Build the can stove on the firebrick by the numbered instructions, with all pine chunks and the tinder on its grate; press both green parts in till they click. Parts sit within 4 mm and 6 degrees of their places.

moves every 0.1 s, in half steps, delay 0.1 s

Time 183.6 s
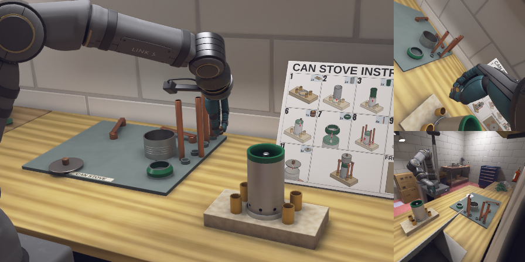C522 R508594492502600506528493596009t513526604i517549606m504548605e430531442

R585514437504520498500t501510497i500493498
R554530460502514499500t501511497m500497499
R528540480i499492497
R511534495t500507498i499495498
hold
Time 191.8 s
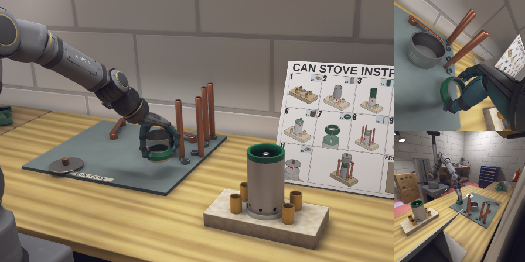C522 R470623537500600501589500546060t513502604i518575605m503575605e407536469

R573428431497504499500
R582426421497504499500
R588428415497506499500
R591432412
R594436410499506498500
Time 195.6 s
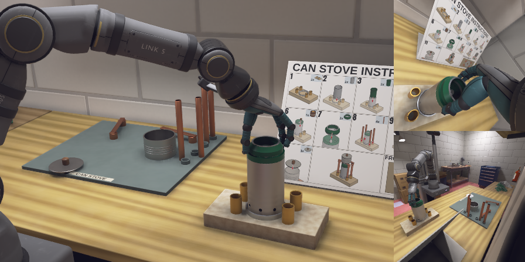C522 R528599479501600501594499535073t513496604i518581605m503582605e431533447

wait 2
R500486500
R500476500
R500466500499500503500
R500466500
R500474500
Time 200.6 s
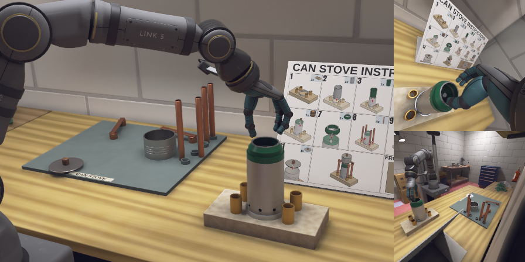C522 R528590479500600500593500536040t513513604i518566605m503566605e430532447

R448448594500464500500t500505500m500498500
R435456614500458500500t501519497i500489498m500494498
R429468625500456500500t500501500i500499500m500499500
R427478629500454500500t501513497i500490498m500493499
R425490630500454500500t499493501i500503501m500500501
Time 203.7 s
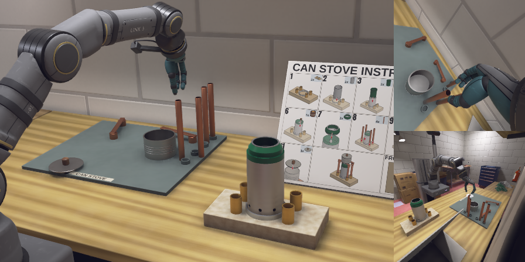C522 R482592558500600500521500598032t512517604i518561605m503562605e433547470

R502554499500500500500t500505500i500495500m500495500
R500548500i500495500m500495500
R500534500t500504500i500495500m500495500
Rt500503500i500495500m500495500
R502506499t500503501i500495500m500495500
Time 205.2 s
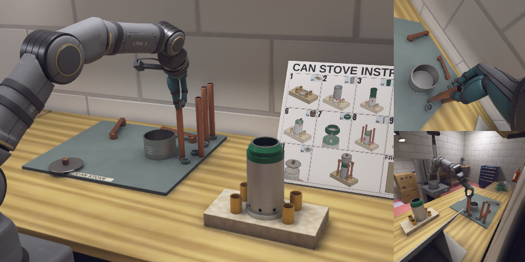C522 R483601558500600500521500598008t512526605i518548606m503547605e433548470

R500486500
R500472500t502515495i500489496
R500456500
R502444499t502516495i499489496
R499444498t502516495i498488496
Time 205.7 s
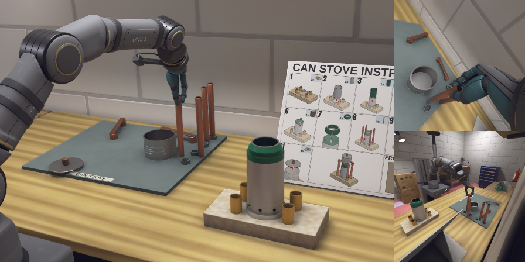C522 R483597558500600500521500598007t512527604i519548606m503546605e433547470

R499452498t502517494i498487495m501495498
R500468500t502517494i499486494
hold
hold
hold
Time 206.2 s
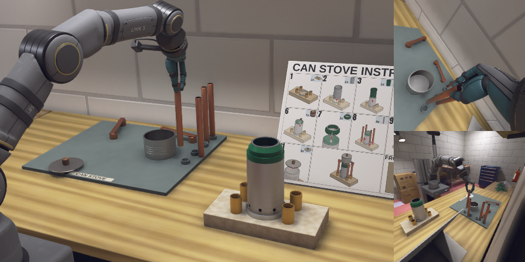C522 R483590558500600500521500598007t512527604i520548606m503546605e433547470

hold
R506492490500508500500
R516484479503516501500
R529474459503528501500
R542470440504536500500
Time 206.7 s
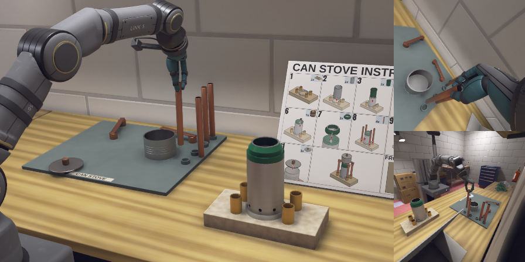C522 R484589557499600500526500597007t512527604i520547606m503546605e432546469

R553470426504544500500
R558472418504548500500
R563474414504550500500t504518494i497487495
R565474413504552498500
R565476413504552498500
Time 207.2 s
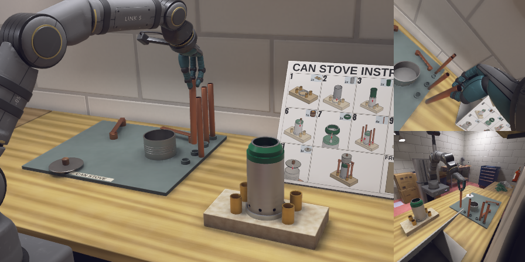C522 R494584543500600503553497585007t512527605i519548606m503546605e429539462

R565478413502552499500
R566480415502552499500
R567482414502552499500
R569480418501552497500
R571482417501552497500
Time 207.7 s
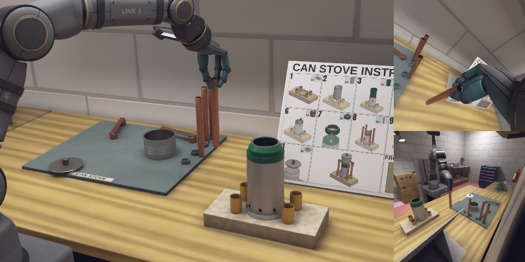C522 R507580526502600505579495562007t513527605i519548606m503546605e426535457

R574482420499550498500
R575482421499550498500
R578482422500552500500
R579484424499552498500
R581486423500552500500
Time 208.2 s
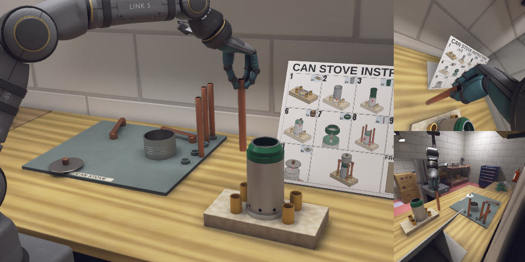C522 R521576511504600504595495532007t513527605i519548606m503546605e427536457

R581488423498552501500
R580492421498552501500
R574498420498552501500
R567508414498550501500
R557518410498550501500
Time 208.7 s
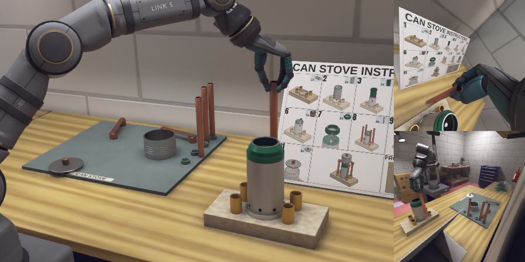C522 R536575496505600502600496497007t513527605i519548606m503546605e437543460

R544530412498550501500
R530542419498548501500t503517494i498485493
R517544439498538501500
R509544458498526501500
R503530479
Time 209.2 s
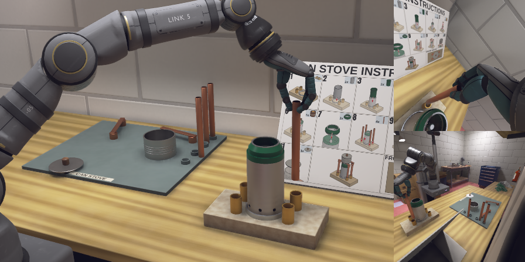C522 R544581480504600500594496467007t513527605i518548606m503546605e443549460

hold
R499506498500502500500
hold
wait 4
R497506499
R495512498
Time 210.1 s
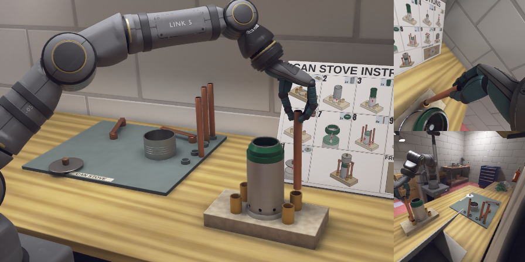C522 R544584478504600499593496463007t513527605i518548606m503546605e443549461

R495518498
R497520499
R500522500501500502500
R503526501
R503534501
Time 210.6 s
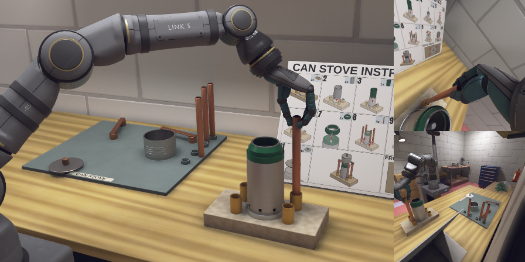C522 R543587478504600499593496463007t513527605i518548606m503546605e442548462

R503538501
R500538500
R500534500t501513496i499489496m500497498
R500522500t500505499i499496499m500499500
Rt500499500i500501500m500501500
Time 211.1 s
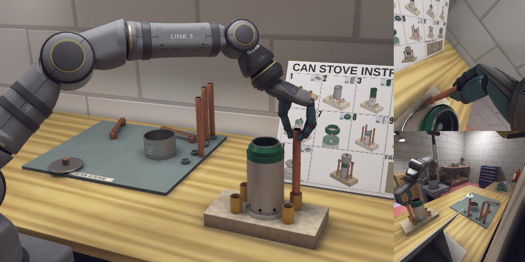C522 R543594478503600500593497463007t513527605i518548606m503546605e442549462

Rt500499500i500501500m500501500
Rt500498500i500502500m500502500
Rt500498500m500503500
Rt500495499i500506499m500508499
Rt500493500i500508499m500511500
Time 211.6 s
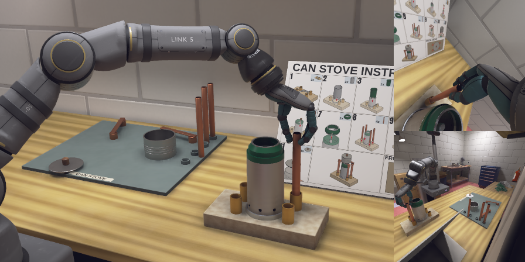C522 R543596478503600500593497463013t513524605i518551606m503548605e442549463

Rt500496500
Rt500499500i499504500m500504500
hold
hold
hold
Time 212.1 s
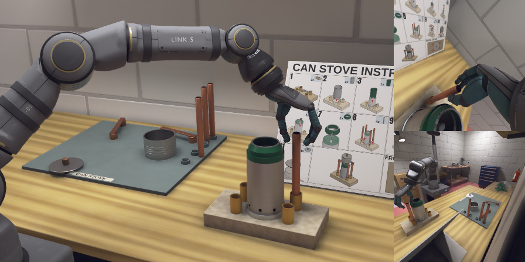C522 R543596478503600500593497463027t513519605i518559605m503558605e442549463

hold
hold
R500480500
R498458505500498500500t500498500i500502500m500503500
R482440531500488500500t500497500i500503500
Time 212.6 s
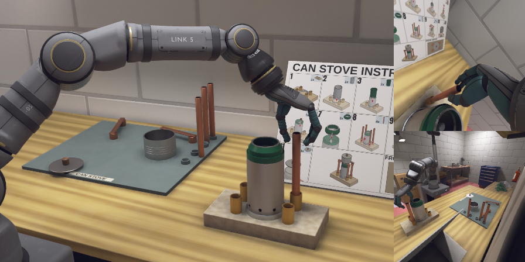C522 R543596478503600500593497463026t513519604i518559605m503558605e442549463

R463434562502476499500
R442442597504464498500i500501500
R431454615504458498500
R426470627506456499500
R423482630506456499500
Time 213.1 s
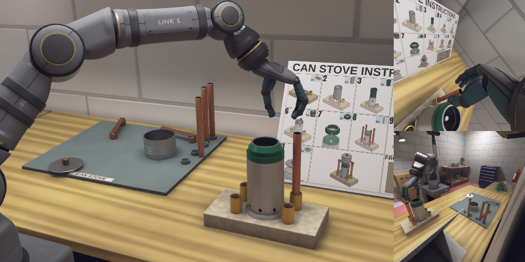C522 R537585490503600501597497478032t512517604i518562605m503561605e436544463

R422492633506456499500
R422496633506456499500
R422498633504456500500
R422496633506456499500
R422498633506456499500
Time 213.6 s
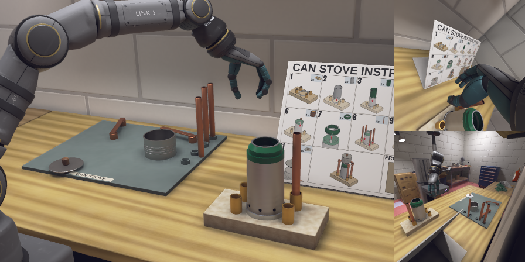C522 R522583515503600506600496507032t512517604i518562605m503561605e429541465

R422502633507454501500
R424510632505454502500
R426516631505456502500
R428522626505458502500
R433526619505460502500
